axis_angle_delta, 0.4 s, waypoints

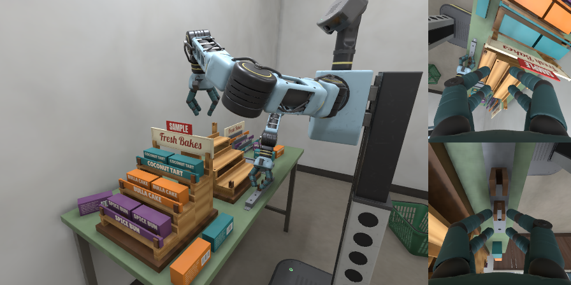R 305 45 34, 1 43 -90, -100 1 0, 22, tips 19 -19 131, 19 19 130, -19 19 131, -19 -19 130. L 443 282 407, 9 -23 -97, 93 37 0, 30, tips 19 23 131, 19 -23 131, -19 -23 131, -19 23 131. Base. Camera 6 907 532, 51 -80 -31, -85 -53 0

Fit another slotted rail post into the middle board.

right position: 0.0 -0.1 -0.5; rotation: 0.27 -0.94 -0.21 0.2; gripper: 1.4; thumb: 0.0 0.4 0.0; index: 0.0 -0.5 0.1; middle: 0.0 -0.5 0.1; ring: 0.0 0.5 0.1
left position: 0.0 0.0 0.0; gripper: 3.0; thumb: 0.0 0.0 0.0; index: 0.0 -0.1 0.0; middle: 0.0 0.0 0.0; ring: 0.0 0.0 0.0
base: 0.0 0.0 0.0
